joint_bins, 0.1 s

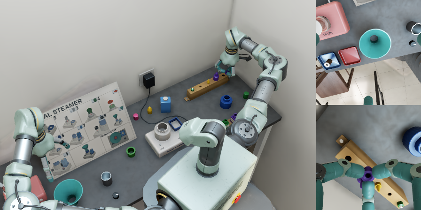R joints 109 80 -119 69 -113 97 44, 397 -665 116, 1 0 -100, -5 100 0, 14, tips 0 -15 132, 12 7 132, -13 7 132. L joints 111 46 -97 91 -117 122 -87, 515 286 284, 0 0 -100, 0 -100 0, 142, tips 0 82 147, 71 -41 147, -71 -41 147. Torso joints 402. Base. Camera -239 459 1378, 45 -45 -77, -72 -70 -2

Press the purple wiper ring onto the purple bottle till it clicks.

132 141 133 152 116 140 128 0 128 129 127 126 127 127 130 127 127 128 128 128 127 128 128 128 255 128 128 128 128 128 128 128 128 128 128 128 128 128
